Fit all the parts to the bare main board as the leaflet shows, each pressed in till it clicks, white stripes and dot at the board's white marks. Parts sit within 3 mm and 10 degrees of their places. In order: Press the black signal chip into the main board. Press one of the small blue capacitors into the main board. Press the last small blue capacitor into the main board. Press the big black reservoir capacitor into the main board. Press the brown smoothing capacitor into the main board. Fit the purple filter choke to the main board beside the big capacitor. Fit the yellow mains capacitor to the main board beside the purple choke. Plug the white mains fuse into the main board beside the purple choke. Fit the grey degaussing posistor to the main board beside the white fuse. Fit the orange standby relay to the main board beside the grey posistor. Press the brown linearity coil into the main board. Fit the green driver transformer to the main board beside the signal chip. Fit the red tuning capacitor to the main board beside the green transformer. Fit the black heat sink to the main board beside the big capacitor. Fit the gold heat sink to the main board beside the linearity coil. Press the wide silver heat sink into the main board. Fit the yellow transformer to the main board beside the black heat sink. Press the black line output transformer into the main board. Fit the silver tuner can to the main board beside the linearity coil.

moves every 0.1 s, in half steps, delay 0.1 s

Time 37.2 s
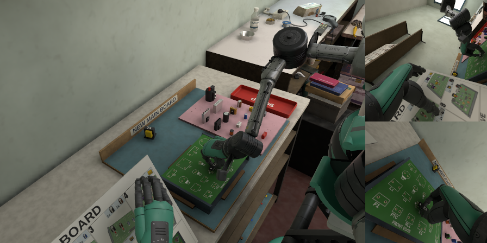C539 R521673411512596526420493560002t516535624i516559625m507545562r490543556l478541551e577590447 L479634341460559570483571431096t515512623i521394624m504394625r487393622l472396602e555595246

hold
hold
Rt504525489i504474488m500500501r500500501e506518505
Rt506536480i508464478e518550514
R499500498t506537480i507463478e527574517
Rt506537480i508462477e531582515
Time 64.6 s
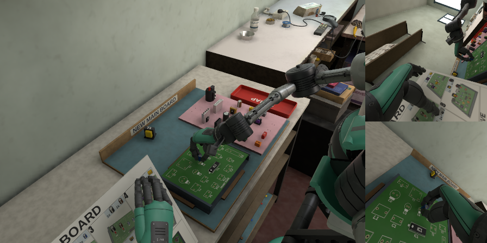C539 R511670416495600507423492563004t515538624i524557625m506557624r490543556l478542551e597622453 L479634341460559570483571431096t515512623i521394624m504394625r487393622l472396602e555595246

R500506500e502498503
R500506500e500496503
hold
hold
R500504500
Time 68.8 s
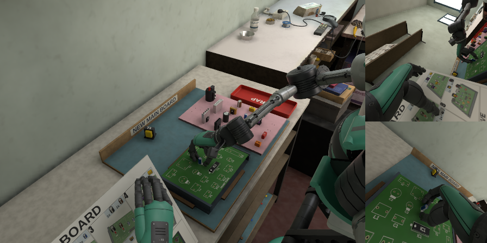C539 R511673416493600505424491564023t515528624i524566625m506566626r490541564l478540558e598623453 L479634341460559570483571431096t515512623i521394624m504394625r487393622l472396602e555595246

R501482502
R507472510
R514468519e511482522
R529474536r500499500l501499501e529480536
R543484555500498500500
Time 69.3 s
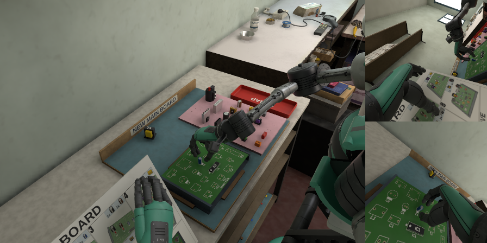C539 R512668418493600505424491564024t515527625i524566625m506566626r490541566l478540559e599621456 L479634341460559570483571431096t515512623i521394624m504394625r487393622l472396602e555595246

R556492573
R563494582499498498500
R567498587499498498500e595472552
R569500591499498498500e600466545
R569500593e605464537
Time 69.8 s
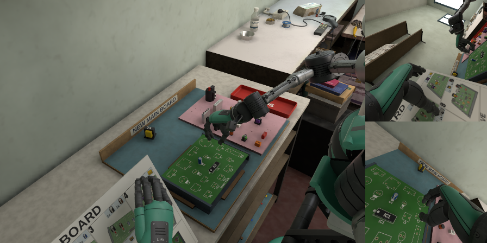C539 R526666436493600505423491563024t515527625i524566625m506566626r490540566l479539560e618617469 L479634341460559570483571431096t515512623i521394624m504394625r487393622l472396602e555595246

R570500592499498498500e607462528
R570500592500496500500e606456519
R569502591
R568504589500498497500
R566506586500498497500
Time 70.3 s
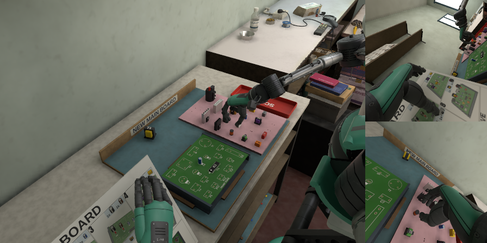C539 R544666460493600504421492561024t515527625i524566625m506566626r490540566l479539560e646606475 L479634341460559570483571431096t515512623i521394624m504394625r487393622l472396602e555595246

R557508577
R550512568500498500500
R541516552
R531520539
R518524521
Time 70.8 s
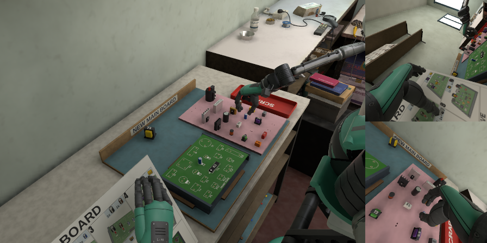C539 R559668478494600504420492560024t515527625i524566625m506566626r490540566l479539560e663598473 L479634341460559570483571431096t515512623i521394624m504394625r487393622l472396602e555595246

R507522510
hold
R500504500
R500500500
hold
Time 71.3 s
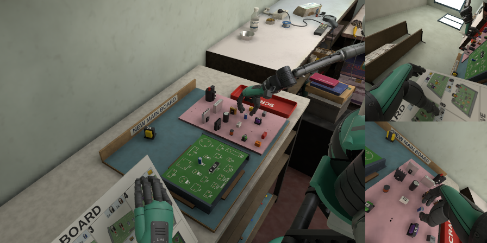C539 R561672481494600504420493560024t515527625i524566625m506566626r490540566l479539560e664598473 L479634341460559570483571431096t515512623i521394624m504394625r487393622l472396602e555595246

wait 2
R500512500t500501500
R499524498502500499500
R500526497
R500520500
hold
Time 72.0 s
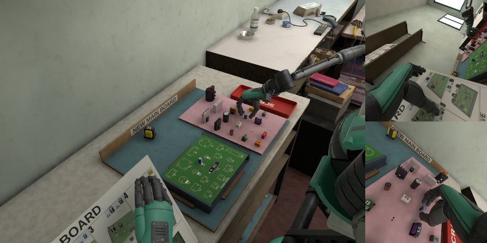C539 R561676481495600505420493560023t515528624i524566625m506566626r490540566l479539560e663599473 L479634341460559570483571431096t515512623i521394624m504394625r487393622l472396602e555595246

R500504500
hold
hold
Rt500505500i500496500m500494500
hold
Rt500505500i500496500m500494500
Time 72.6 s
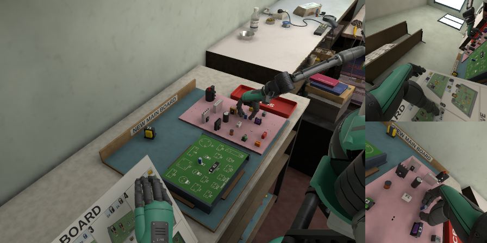C539 R561677481494600505420493560019t515530625i524564625m506563626r490540566l479539560e662600473 L479634341460559570483571431096t515512623i521394624m504394625r487393622l472396602e555595246

Rt500505500i500496500m500495500
Ri500496500
Rt500503499i500499500m500498499
Rt501508497i499496499m500495498r500501498l500500498
Rt501510497r500500497l501500497
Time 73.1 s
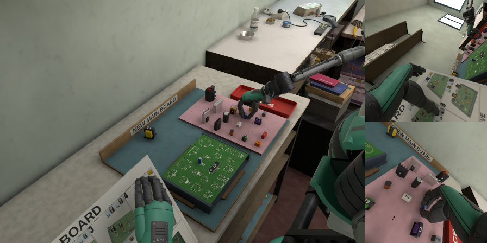C539 R561677481494600505420493560008t515536624i524559625m506558626r490540566l479539560e662600473 L479634341460559570483571431096t515512623i521394624m504394625r487393622l472396602e555595246

Rt500507498
Rt500508498i499496499m499495498r500500497l501501497
Rr500500497
Rt500507498l500500498
Rt500505498i500497499m500497498r500500497l500500498
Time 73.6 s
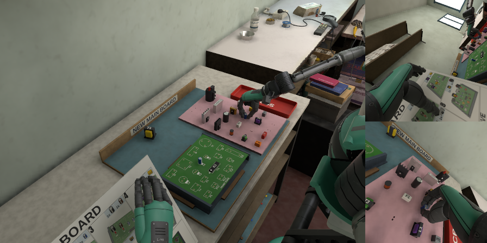C539 R561677481494600505420493560005t515537624i523558625m506556625r490540562l479540555e662600473 L479634341460559570483571431096t515512623i521394624m504394625r487393622l472396602e555595246

R502496499t500507497i500496498m500496498l500500498
R502488499t500508497i499496498r500501497l500501498
R499476498t501509497i499495498l500501498
R495464496r500501498
R487458485
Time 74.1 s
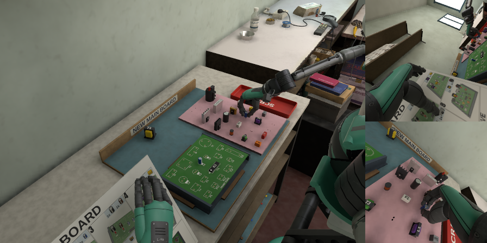C539 R561674481494600505420493560004t515538623i524558625m506556625r490541558l478540552e663599473 L479634341460559570483571431096t515512623i521394624m504394625r487393622l472396602e555595246

R476456468r500501498l500501499
R463464450500498500500e470506510
R451472437e450516512
R443482426500498500500t500508498r499502499
R438490419498498501500
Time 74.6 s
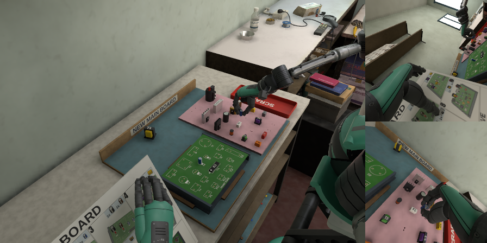C539 R552665469494600505420492559004t515538623i524558625m506556625r490542556l478542551e657600474 L479634341460559570483571431096t515512623i521394624m504394625r487393622l472396602e555595246

R434494414500498503500
R434498414501496502500
R434500414e406536490
R434500414500498503500e404532484
R434500414500498503500e406530477
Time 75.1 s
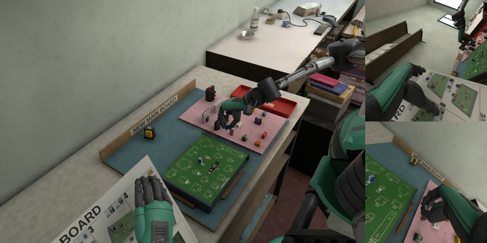C539 R535664448493600505418491557004t515538624i524558625m506556625r489543556l478542551e636610474 L479634341460559570483571431096t515512623i521394624m504394625r487393622l472396602e555595246

R439502418e413530470
R445500426501498502500e421524467
R453504436e433520467
R460508445500498503500e446516470
R468508457
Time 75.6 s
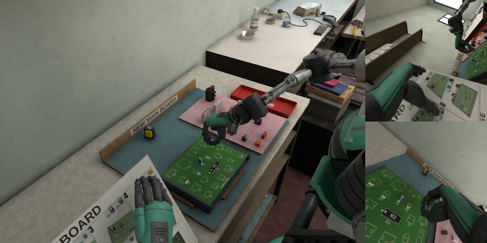C539 R521665429492600505418490556004t515538624i524558625m506556625r489543556l478542551e614617467 L479634341460559570483571431096t515512623i521394624m504394625r487393622l472396602e555595246

R479512471500498500500
R489516486500498500500
R496514495
hold
hold
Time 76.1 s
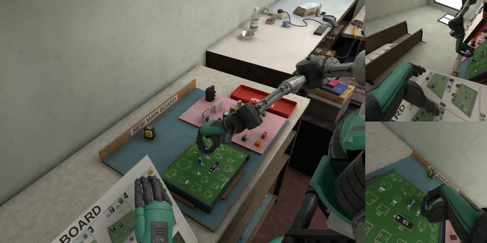C539 R516669423491599505417490555004t515538624i524558625m506556625r489543556l478542551e607620462 L479634341460559570483571431096t515512623i521394624m504394625r487393622l472396602e555595246

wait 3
R500504500499504498500
R500508500498510497500
R500510500496512495500
R500510500496510495500
R498508501498506497500
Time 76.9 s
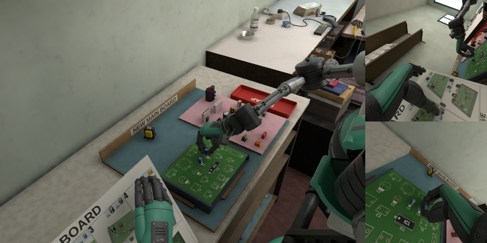C539 R517670423493600504420492559004t515538624i524558625m506556625r489543556l478542551e606621461 L479634341460559570483571431096t515512623i521394624m504394625r487393622l472396602e555595246

R500504500
R500504500
R500504500i499494498m500497499
hold
Rt501510496i498494498
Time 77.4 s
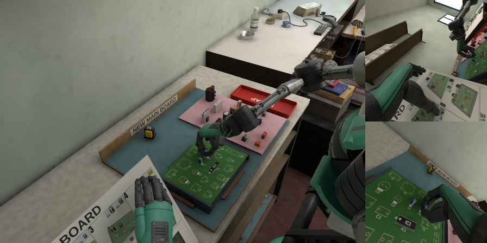C539 R516672423495600503421494561004t515538624i524558625m506556625r489543556l478542551e606622460 L479634341460559570483571431096t515512623i521394624m504394625r487393622l472396602e555595246

R500502500t501512496i498493498m500496499
Rt501513495m500495498
Ri498492497
hold
hold
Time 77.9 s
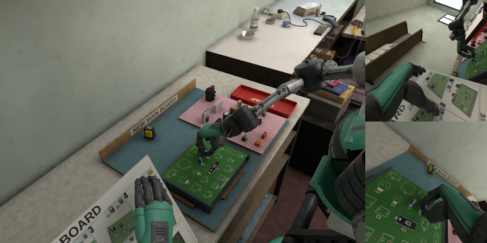C539 R516672423495600503421494561003t515538623i523558625m506556625r489543556l478542551e606622460 L479634341460559570483571431096t515512623i521394624m504394625r487393622l472396602e555595246

R500508500t502520492i498488495m500492496
R502512499t503524489i498486494m500490495
R502516499
R502520499m499489495
R500524497t503523490
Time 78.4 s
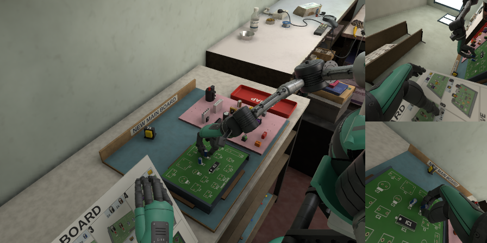C539 R516672424494600503421493562002t515539623i524557624m507556625r489543556l478542551e606622460 L480634341460559570483571431096t515512623i521394624m504394625r487393622l472396602e555595246

R500526497
hold
R500520500499500498500t504524489i498489496m500488494
R500520500
hold
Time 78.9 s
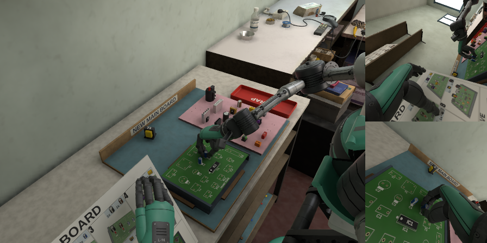C539 R516674423493600503422493562002t515539623i524557624m506555624r489543556l478542551e606623459 L480634341460559570483571431096t515512623i521394624m504394625r487393622l472396602e555595246

hold
R499512498
R499504498
R499500498
R499496498
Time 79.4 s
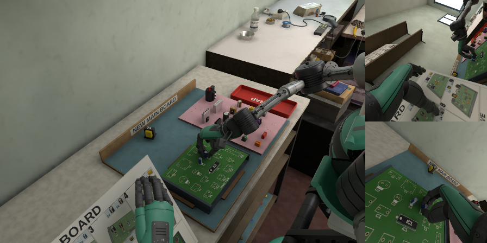C539 R517674423494600503422493562002t516539623i525557625m507555625r489543556l478542551e606623459 L479634341460559570483571431096t515512623i521394624m504394625r487393622l472396602e555595246

hold
hold
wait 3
R499500498t501512496i498494498m499494497
R499502498t500501500i500499500m500499500
Rt500499500i500501500m500501500
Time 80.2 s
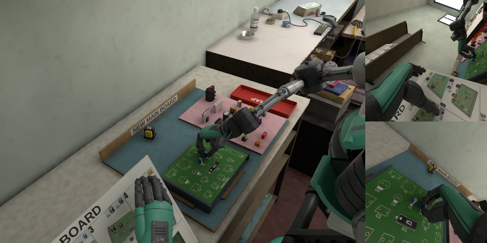C539 R516673424494600503421494562002t516539623i525558625m507556625r489543556l478542551e606623460 L479634341460559570483571431096t515512623i521394624m504394625r487393622l472396602e555595246

Rt500499500i500502500m500502500
Rt500499500i500503500m500503500
Rt500498500i500503500m500504500
Rt500490500i500509500m501512500r500498504l501498502
R500498500t500484500i499514500m500519500r500499503l501497503
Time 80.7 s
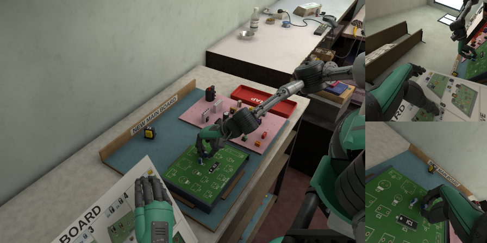C539 R516674423494600503421494562008t515536624i525561625m507558625r489543556l478542551e606623459 L479634341460559570483571431096t515512623i521394624m504394625r487393622l472396602e555595246

R500498500t500485500m500515500r500498507l500499504
R500500500i499506500m499507500r500500504l500499503
Rr500500504
R500498500r500500502l501500502
Rt500498501r500500502l501500502
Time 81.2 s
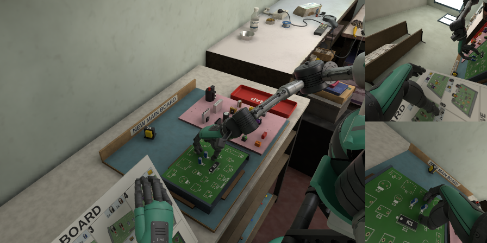C539 R516674423494600503421494562039t515521624i524574625m506575625r490541562l478539555e606623459 L479634341460559570483571431096t515512623i521394624m504394625r487393622l472396602e555595246

R500496500t500499501r500500502
R500490500l500500502e496490505
R501480502500496500500r500499501
R504474509500484500500r500499501l500500502
R509472518500470500500
